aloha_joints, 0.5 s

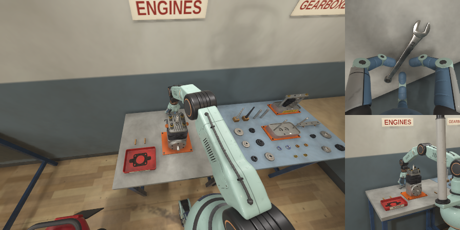R joints -9 65 53 -1 55 -16, 647 105 14, 0 1 -100, 91 42 0, 32, tips 0 -24 132, 21 12 132, -21 12 132. Torso joints 296. Base. Head -8 50. Camera 47 199 744, 64 -9 -77, -14 -99 0
[-0.153, 1.127, 0.932, -0.013, 0.969, -0.273, 0.22, 0.000, -0.024, 0.132, 0.021, 0.012, 0.132, -0.021, 0.012, 0.132, 0.296, 0.000, 0.000, 0.000, -0.140, 0.871]

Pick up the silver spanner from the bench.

[-0.152, 1.163, 0.904, -0.017, 0.967, -0.267, 0.22, 0.000, -0.024, 0.132, 0.021, 0.012, 0.132, -0.021, 0.012, 0.132, 0.296, 0.000, 0.000, 0.000, -0.139, 0.871]
